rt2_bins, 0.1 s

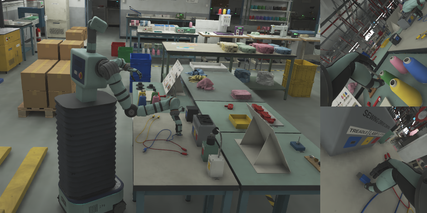R 388 -551 26, -2 0 -100, -31 -95 1, 25, tips 13 21 104, 17 58 105, 3 58 105. L 501 171 198, 29 -31 -91, -58 70 -42, 40, tips 13 -13 105, 18 -66 105, 3 -65 105. Base. Camera -857 -2042 914, 55 76 -34, 82 -57 5

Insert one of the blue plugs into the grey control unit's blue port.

0 128 128 125 128 128 128 176 128 128 128 128 128 128 128 128 128 128 128 128 128 128 128 128 128 128 128 128 128 128 128 128 128 128 128 128
